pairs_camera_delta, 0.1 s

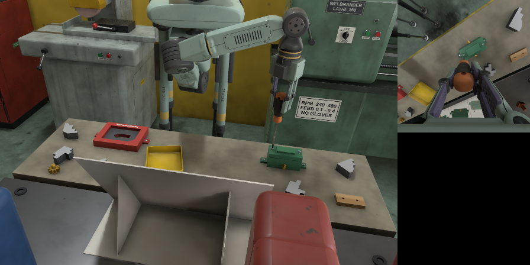R 252 -90 1020, -3 84 54, 76 37 -54, 31. Base. Camera 1594, 3 -84 -54

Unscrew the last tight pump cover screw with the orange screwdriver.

position x=-1 y=-1 z=+1 rotation rx=-1.0 ry=+25.2 rz=+16.1 grip=-9 | base forward=+0 left=+0 turn_left=+0.0
